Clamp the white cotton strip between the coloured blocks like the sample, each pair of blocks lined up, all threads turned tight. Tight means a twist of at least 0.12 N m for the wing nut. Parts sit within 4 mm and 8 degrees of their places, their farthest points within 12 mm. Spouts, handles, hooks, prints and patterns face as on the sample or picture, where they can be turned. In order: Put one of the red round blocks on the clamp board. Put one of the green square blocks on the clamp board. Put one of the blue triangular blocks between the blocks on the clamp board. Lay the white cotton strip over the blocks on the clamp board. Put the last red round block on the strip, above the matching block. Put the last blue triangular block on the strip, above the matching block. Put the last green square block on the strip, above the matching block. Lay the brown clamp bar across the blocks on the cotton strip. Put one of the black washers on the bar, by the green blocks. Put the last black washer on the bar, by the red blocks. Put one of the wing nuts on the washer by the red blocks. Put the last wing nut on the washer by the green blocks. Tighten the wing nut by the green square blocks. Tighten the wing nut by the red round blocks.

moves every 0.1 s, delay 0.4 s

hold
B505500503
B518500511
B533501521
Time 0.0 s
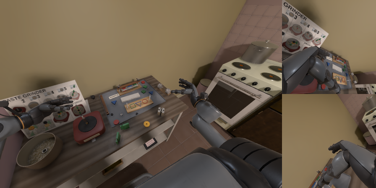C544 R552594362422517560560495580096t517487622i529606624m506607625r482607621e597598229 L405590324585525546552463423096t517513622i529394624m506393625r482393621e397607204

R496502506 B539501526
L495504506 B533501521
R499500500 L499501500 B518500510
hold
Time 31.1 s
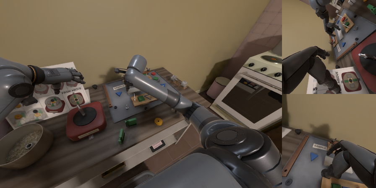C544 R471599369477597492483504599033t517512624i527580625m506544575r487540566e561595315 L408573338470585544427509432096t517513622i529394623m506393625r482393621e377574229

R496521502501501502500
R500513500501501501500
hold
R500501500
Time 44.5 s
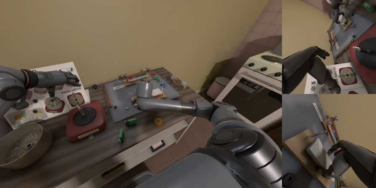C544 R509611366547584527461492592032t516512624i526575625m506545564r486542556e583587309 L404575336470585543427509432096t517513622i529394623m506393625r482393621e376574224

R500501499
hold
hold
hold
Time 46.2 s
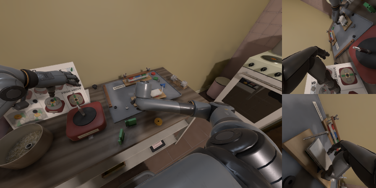C544 R509613366548584526463492592040t516507624i527582625m506544567r487541560e582588309 L404575336470585543427509432096t517513622i529394623m506393625r482393621e376574224

R503469513498504504500r500500501e495489510
R506468524496506507500
R509473535495508511500
R511481541494510514500
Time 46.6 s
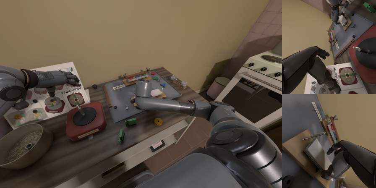C544 R509610366547584526463493592038t517509624i527583625m506543574r487540566e582587309 L404575336470585543427509432096t517513622i529394623m506393625r482393621e376574224

R512485542495510515500
R511488542496510515500
R511492541496510514500
R511494541497511514500
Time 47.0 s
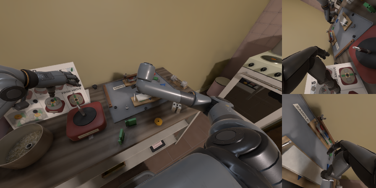C544 R511598376540590517472494596038t517509624i527583625m506543574r487540567e579583313 L404575336470585543427509432096t517513622i529394623m506393625r482393621e376574224

R511496541498511515500
R512498542499510515500
R512500541500510515500
R511502541500511515500
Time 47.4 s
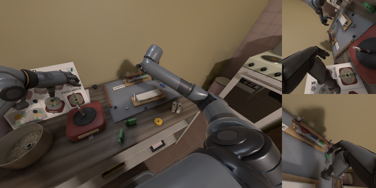C544 R515593394520598504488498599038t517509624i527583625m506543574r487540567e574582317 L404575336470585543427509432096t517513622i529394623m506393625r482393621e376574224

R511504541500511515500
R511507541501511515500
R512511541502511515500
R512518539503510514500
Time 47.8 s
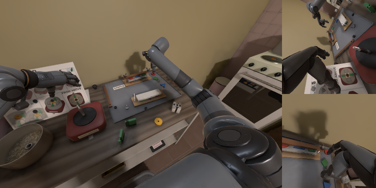C544 R519592412498600499505501600038t517509624i527583625m506543574r487540567e568580321 L404575336470585543427509432096t517513622i529394623m506393625r482393621e376574224

R510527537503510513500
R507535528503508510500
R504539514502504505500
R502535504502502501500
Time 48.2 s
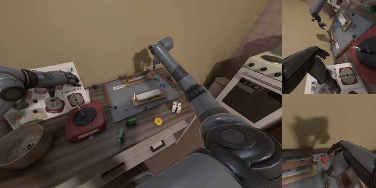C544 R523594431474597500520505598038t517509624i527583625m506543574r487540567e560576325 L404575336470585543427509432096t517513622i529394623m506393625r482393621e376574224

R501525501
R501515500
hold
hold
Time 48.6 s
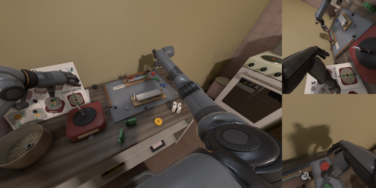C544 R526608442460592505529507595038t517509624i527583625m506543574r487540567e553575327 L404575336470585543427509432096t517513622i529394623m506393625r482393621e376574224

hold
R500504499t500504500i500497500
R500509499t500509500i499490500m500500499r500500499
R500510500t500501500i500498500m500500501r500500501
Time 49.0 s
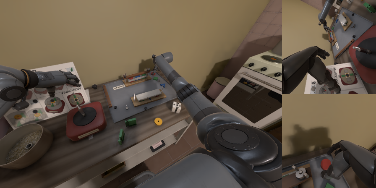C544 R526616443460592507530506595038t517509624i527583625m506543574r487540567e552577326 L404575336470585543427509432096t517513622i529394623m506393625r482393621e376574224

R500509500t500504500i499494500m500501500r500500499
R500506500t500498500i500503500m500500501r500500501
R500504500
hold
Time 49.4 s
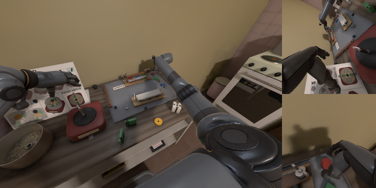C544 R526617443461592507530505595033t517512624i527580625m506543574r487540567e552578326 L404575336470585543427509432096t517513622i529394623m506393625r482393621e376574224

hold
hold
Rt500503500i500497500r500500499
R501500500t500506500i499495500
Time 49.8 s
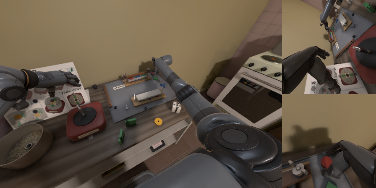C544 R526620443461592507530505595031t517513624i526579625m506544575r487540567e551579326 L404575336470585543427509432096t517513622i529394623m506393625r482393621e376574224

hold
Rt500504500i499494500
Rt500504500i499494500
Rt500504500i500494500
Rt500504500i500494500
Rt500502499i500497499
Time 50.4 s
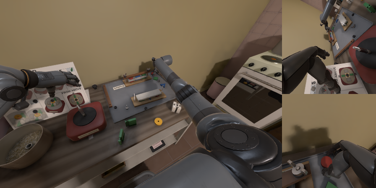C544 R526621443461592507530505595026t517517624i526576625m506543575r487540566e551579326 L404575336470585543427509432096t517513622i529394623m506393625r482393621e376574224

Rt500506499i499494498m500500497r500500498
Rr500500497
R500499500t501507499i500494499m500500497r500500497
R500492498500499500500m500500497r500500497
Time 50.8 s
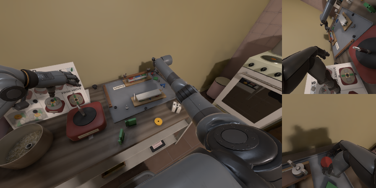C544 R526620443461592507530505595021t517519624i526571626m506543575r487540566e551579326 L404575336470585543427509432096t517513622i529394623m506393625r482393621e376574224

R500485494500497500500t501506499m500500497r500500497
R500481482500492500500t501504499i500495499m500500497e527509491
R500479470500487500500t501504500r500501499
R499478461499483500500
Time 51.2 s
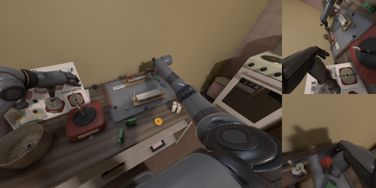C544 R526620443461592507530506595021t516519624i526569625m506543572r487540564e551578326 L404575336470585543427509432096t517513622i529394623m506393625r482393621e376574224

R498479458499481500500
R498481457500481501500
R498483457500481501500t501506499
R498485457499480500500i499494499
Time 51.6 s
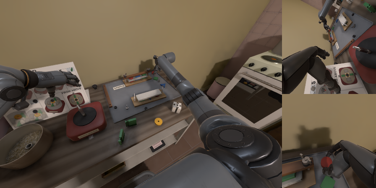C544 R526613435460592503519505598021t516519623i526570625m506544569r487541561e561582322 L404575336470585543427509432096t517513622i529394623m506393625r482393621e376574224

R498486458499480500500t501507499m500501499r500500499
R498487457499481501500m500501498
R498488457499481501500r500501498
R498491457499481500500
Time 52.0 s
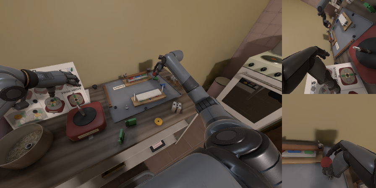C544 R525605416461592492492505600021t516519624i526570625m506543568r487541561e575587314 L404575336470585543427509432096t517513622i529394623m506393625r482393621e376574224

R498494458499481500500
R497498458499481500500
R497503459499481500500
R498515468499485501500
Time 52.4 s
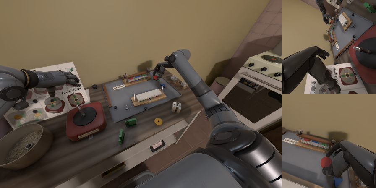C544 R525599397465592481464505593021t516520624i526570625m506544567r487542560e584589307 L404575336470585543427509432096t517513622i529394623m506393625r482393621e376574224

R499525479499490501500
R500525490t501506499
R500518497t501504499i499496499r500499501
R500510499499499500500m500500501
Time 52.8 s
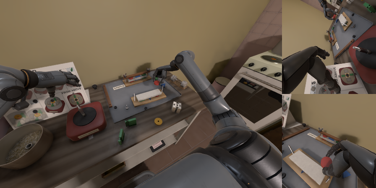C544 R524599378472592472440506580021t516520624i526570625m506544567r487542559e589591300 L404575336470585543427509432096t517513622i529394623m506393625r482393621e376574224

Rr500499502
Rm500499502
R500499501
hold
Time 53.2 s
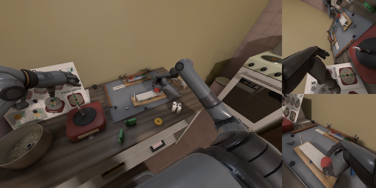C544 R524608372474591469433506574021t516519623i526570625m506544567r487542559e590595294 L404575336470585543427509432096t517513622i529394623m506393625r482393621e376574224

R499501501
R498502501
R499502501
R500503500
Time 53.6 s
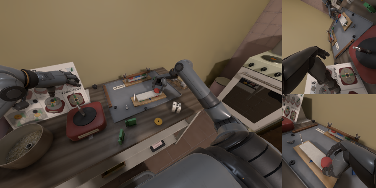C544 R524609372474591468432506573021t516519623i526570625m506544568r487541561e590595295 L404575336470585543427509432096t517513622i529394623m506393625r482393621e376574224

hold
R500501500
hold
hold
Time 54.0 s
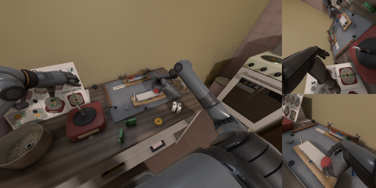C544 R523610373474591468432506573021t516519623i526570625m506543569r487541561e590595295 L404575336470585543427509432096t517513622i529394623m506393625r482393621e376574224

R499500499t501504500
Rt501501500i500499500
R500500500t500499500i500501500
Rt500499500i500502500
Rt500498500i500502500
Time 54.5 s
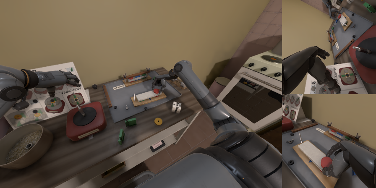C544 R523610373474591468432506573021t516519623i526570625m506543569r487541561e590595295 L404575336470585543427509432096t517513622i529394623m506393625r482393621e376574224

Rt500497500i500502500
Rt500494500i501507500m500500501r500500501
Ri501508500m500500503r500499503
Rt500498500m500500505r500499504
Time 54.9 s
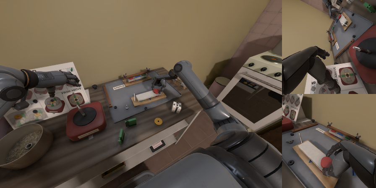C544 R523610373474591468432506573023t517518623i526572625m506543569r487541561e590595295 L404575336470585543427509432096t517513622i529394623m506393625r482393621e376574224

Ri500502500r500500504
R500499500m500500503r500500503
R500492500
R501482500501501499500
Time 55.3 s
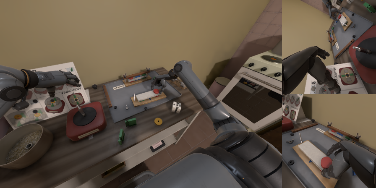C544 R523610373474591468432506573032t517513623i526579625m506543571r487540563e590595295 L404575336470585543427509432096t517513622i529394623m506393625r482393621e376574224

R504471504501504499500
R508465510501508499500
R513471517501513499500
R518483521501517499500
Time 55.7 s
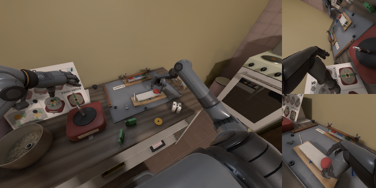C544 R523608373474591468432506574032t517513623i527580625m506543574r487540566e590595295 L404575336470585543427509432096t517513622i529394623m506393625r482393621e376574224

R519493523501519498500
R519499524502519498500
R519504524502519498500
R519510523501519498500
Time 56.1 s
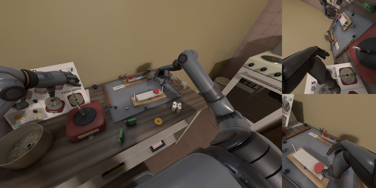C544 R528595379471592474445506583032t517513623i527580625m506543574r487540566e591590299 L404575336470585543427509432096t517513622i529394623m506393625r482393621e376574224

R519518523501519498500
R518525522501518498500
R513534517501513498500
R507538510501507498500
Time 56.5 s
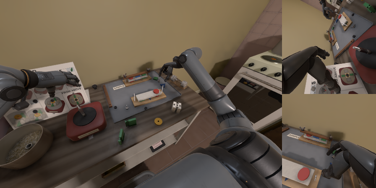C544 R536596390468593485471506596032t517513623i527580625m506543574r487540566e592589299 L404575336470585543427509432096t517513622i529394623m506393625r482393621e376574224

R503531504500503499500
R501520500500501500500
R500509499
R500503499
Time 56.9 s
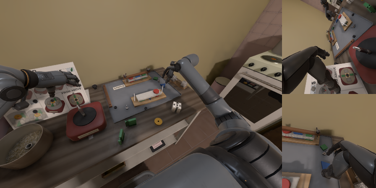C544 R542608398468594493494505600032t517513623i527580625m506543574r487540566e591591298 L404575336470585543427509432096t517513622i529394623m506393625r482393621e376574224

hold
hold
R500505500
R500509499
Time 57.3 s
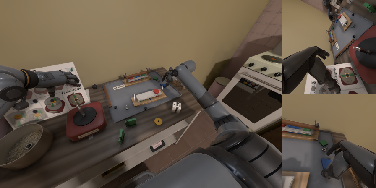C544 R543615399468595494495505600032t517513623i527580625m506543574r487540566e590594296 L404575336470585543427509432096t517513622i529394623m506393625r482393621e376574224

R500510499
R500509500
R500507500
R500504500
hold
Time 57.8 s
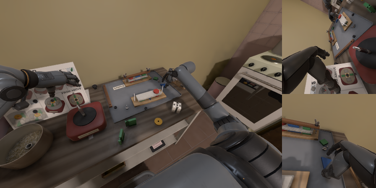C544 R543617399468595494495505600032t517513623i527580625m506543574r487540566e590595295 L404575336470585543427509432096t517513622i529394623m506393625r482393621e376574224

hold
hold
Rt500505500i499495500
hold
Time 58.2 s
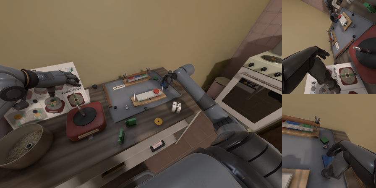C544 R543621399468595494495505600032t517513623i527580625m506543574r487540566e590596294 L404575336470585543427509432096t517513622i529394623m506393625r482393621e376574224

R499500500t500505500i499495500
Rt500504500i499494500
Rt500504500
Rt500499500i500499500
Rt501502500i500496499m500500499r500500499
